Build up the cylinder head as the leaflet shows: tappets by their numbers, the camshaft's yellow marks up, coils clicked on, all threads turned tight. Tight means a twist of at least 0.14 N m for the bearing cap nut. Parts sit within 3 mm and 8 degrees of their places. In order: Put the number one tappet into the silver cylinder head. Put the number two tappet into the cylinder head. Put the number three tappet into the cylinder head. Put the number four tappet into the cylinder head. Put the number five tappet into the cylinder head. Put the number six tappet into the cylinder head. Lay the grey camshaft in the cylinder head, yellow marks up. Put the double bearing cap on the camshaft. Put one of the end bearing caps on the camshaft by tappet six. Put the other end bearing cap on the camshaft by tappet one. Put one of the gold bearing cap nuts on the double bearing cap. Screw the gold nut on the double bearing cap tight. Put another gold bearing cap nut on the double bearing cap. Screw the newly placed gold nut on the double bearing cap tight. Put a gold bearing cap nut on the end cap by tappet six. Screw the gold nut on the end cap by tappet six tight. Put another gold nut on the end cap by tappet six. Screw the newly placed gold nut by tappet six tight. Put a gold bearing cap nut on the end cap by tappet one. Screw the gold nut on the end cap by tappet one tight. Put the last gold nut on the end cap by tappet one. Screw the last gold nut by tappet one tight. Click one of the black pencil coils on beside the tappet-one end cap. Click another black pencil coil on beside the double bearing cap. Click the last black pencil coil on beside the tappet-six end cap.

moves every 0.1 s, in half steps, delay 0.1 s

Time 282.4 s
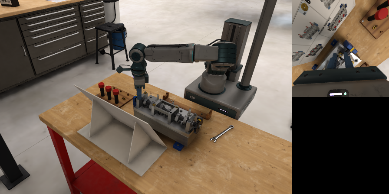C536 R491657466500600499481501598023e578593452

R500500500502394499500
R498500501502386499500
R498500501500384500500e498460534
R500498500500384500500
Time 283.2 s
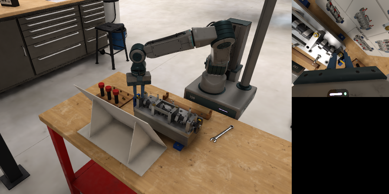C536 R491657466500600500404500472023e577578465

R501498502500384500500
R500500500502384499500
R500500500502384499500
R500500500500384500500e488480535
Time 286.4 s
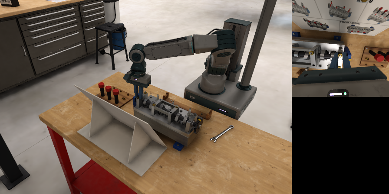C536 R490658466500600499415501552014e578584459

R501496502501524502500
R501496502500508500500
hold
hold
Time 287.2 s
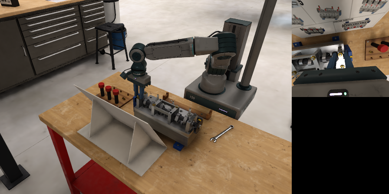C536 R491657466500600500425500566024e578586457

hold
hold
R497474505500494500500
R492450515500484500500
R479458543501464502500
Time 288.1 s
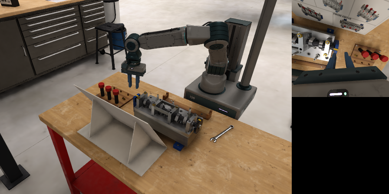C536 R483652481498600499403498524027e572579466

R459538581500426503500e444490546
R458542579500426503500
R458550577501428504500
R463562570501436504500
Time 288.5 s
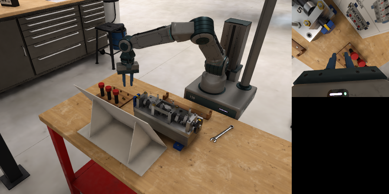C536 R473661498497600497405496470027e559577476

R470574560500446503500
R480580541501460502500
R487578525501476502500
R494564511500488500500e470528499
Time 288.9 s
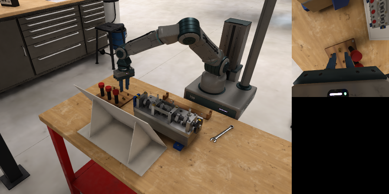C536 R468677509496600496422495438027e546580484

R498548507e480524496
R500526503e492512497
Re499502498
hold
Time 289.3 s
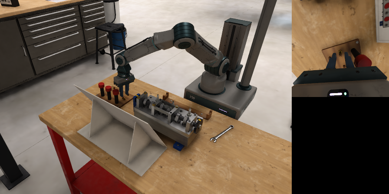C536 R467686510496600496424495435027e541585484

hold
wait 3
R499498498
hold
hold
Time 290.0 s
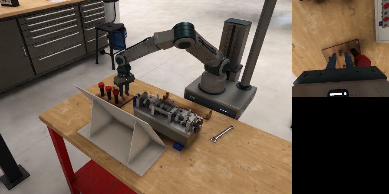C536 R467685510496600496424494435027e541585483

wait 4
R500518500
R502536499498502501500
R500538500
R500526500
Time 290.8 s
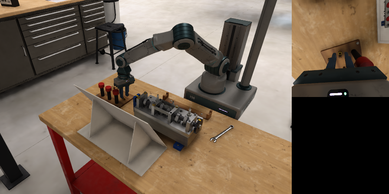C536 R467689510496600495423494436027e540587483

R500514500
hold
hold
R501500502500500500474
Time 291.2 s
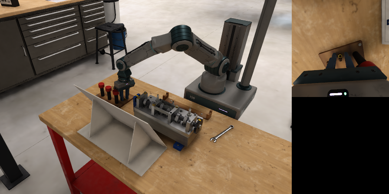C536 R467693510496600495423494436027e539588483

hold
hold
hold
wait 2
R499472498
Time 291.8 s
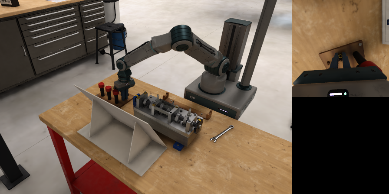C536 R467693510496600495423494436012e539588483

R499444498
R502418499e530468501
R503402497502498499500
R508392491502488499500
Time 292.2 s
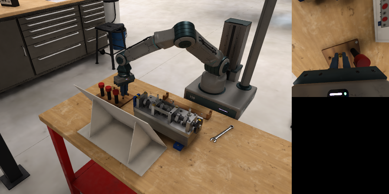C536 R467682510495600495423493436012e543584484

R520394483500474500500
R533406471500454500500
R547422459500436500500
R554444453500426497500e561454521
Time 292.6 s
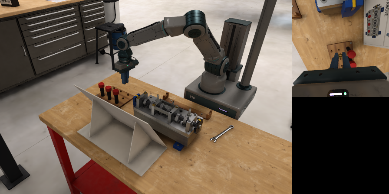C536 R471660506496600495438494422012e554572487

R557462450500424497500e555462521
R557478447499424498500e551466522
R557486450500422500500
R557490450500422500500
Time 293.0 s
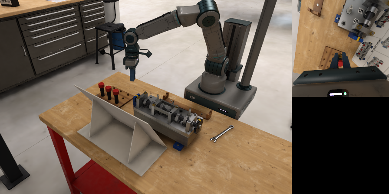C536 R483650495499600493490493401012e567563493

R557490450502422499500
R557490450502422499500
R557492450499424498500
R554492450499424498500
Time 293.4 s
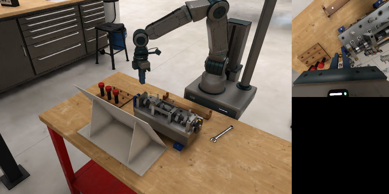C536 R496648484503600495548494412012e576557498

R556490451500422500500
R557490450500422500500
R557490450500422500500
R554492450502422499500
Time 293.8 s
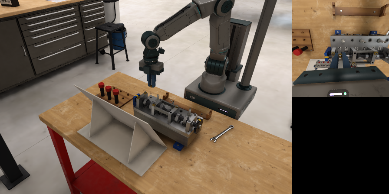C536 R508646474505600497588494453012e582554504

R556492451500424497500
R556492451499424498500
R556490451500422500500
R557490450500422500500
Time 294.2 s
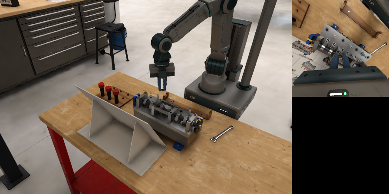C536 R519644464506600500600494503012e586552506

R556492448500424500500
R554492450500424500500
R554490450499422498500e517500493
R556490451499422498500
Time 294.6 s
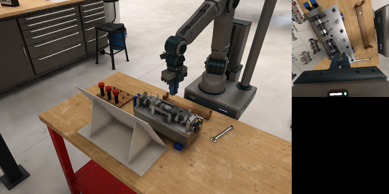C536 R533642452504600504577495564012e589552507

R556492451500422500500
R553494451500424500500
R553500451500424500500
R550522454500430500500
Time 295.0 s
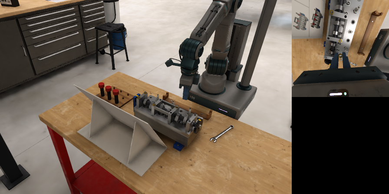C536 R543640442502600505534495594012e592552505

R541542462500442500500
R524550476500464500500
R512546489499484498500
R504526499
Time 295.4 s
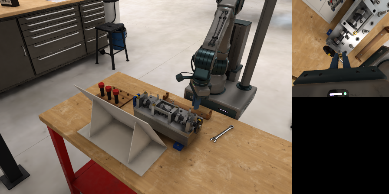C536 R553648433499600506486494599012e592553500

hold
R500500500500500500500
hold
hold
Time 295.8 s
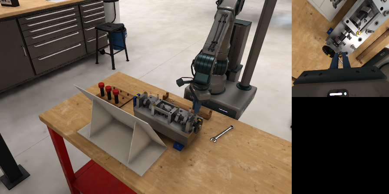C536 R554651433499600505483495598012e592554499

hold
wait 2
R498508501
R498516501
R500518500
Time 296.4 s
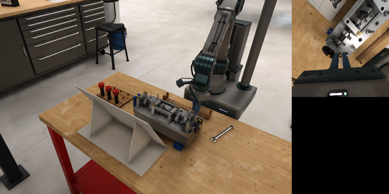C536 R554652433499600506483494598012e592554498

R500514500
R501514502498500501500
R500512500
R501508502
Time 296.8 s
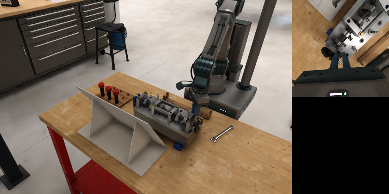C536 R554655433499600505483495598012e591554497

hold
hold
R501504502502528499500
R501502504502562499500
R501502504500590500500
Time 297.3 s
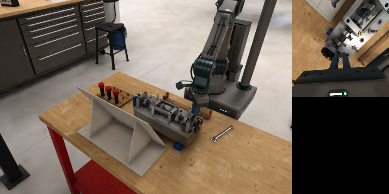C536 R554655433499600505491495600012e591554497

R501502504500608500500
R503502503502616499500e512502489
R503502503502618499500
R503502503502620499500
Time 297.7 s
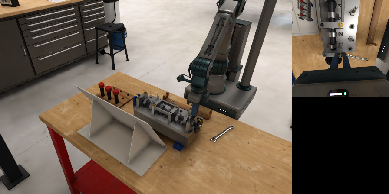C536 R554656433503600503562495578012e593555496

R503502503502620499500
R504502502500618500500
R504502502500618500500
R503502500502618499500e518500500
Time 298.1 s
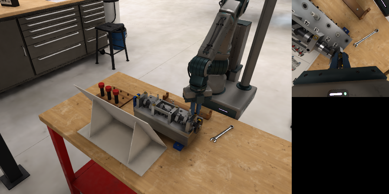C536 R554656433505600499600495501012e595554497

R503502500500618497500
R503502500499618498500
R503502500500618500500
R502502499500618500500
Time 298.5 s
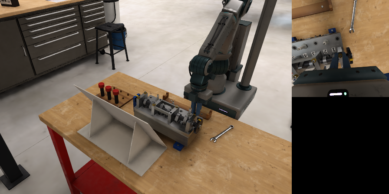C536 R555656433503600495564494423012e599554497

R500500500499618498500e525502492
R500500500499618498500
R500500500498618501500
R500500500498618501500
